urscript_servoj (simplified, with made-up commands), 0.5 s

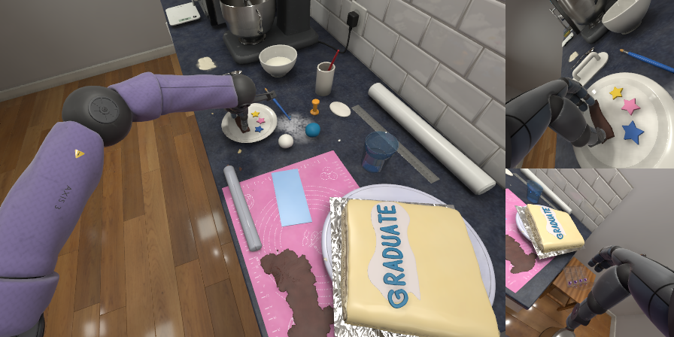R joints 125 12 -83 112 83 -98 99, 414 11 226, 0 0 -100, 100 0 0, 83, tips 17 -11 104, 26 92 107, 7 92 107. L joints -49 127 13 59 94 -61 98, 505 709 29, -1 2 -100, 11 -99 -2, 44, tips 16 -11 106, 26 -70 106, 7 -70 106. Torso joints 294. Camera 411 131 566, 11 59 -80, 94 -32 -11
right: servoj([2.1904, 0.2169, -1.4447, 1.9622, 1.4533, -1.7158, 1.7268])
right: rq_move(0)
right: set_thumb([0.017, -0.011, 0.104])
right: set_index([0.026, 0.092, 0.107])
right: set_middle([0.007, 0.092, 0.107])
left: servoj([-0.8570, 2.2238, 0.2185, 1.0279, 1.6474, -1.0715, 1.7050])
left: rq_move(119)
left: set_thumb([0.016, -0.011, 0.106])
left: set_index([0.026, -0.070, 0.106])
left: set_middle([0.007, -0.070, 0.106])
set_torso([0.294])

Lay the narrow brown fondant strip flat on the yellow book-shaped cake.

left: servoj([-0.8482, 2.2147, 0.2303, 1.0230, 1.6649, -1.0785, 1.6752])
left: rq_move(52)
left: set_thumb([0.016, 0.004, 0.105])
left: set_index([0.026, -0.084, 0.106])
left: set_middle([0.007, -0.084, 0.106])
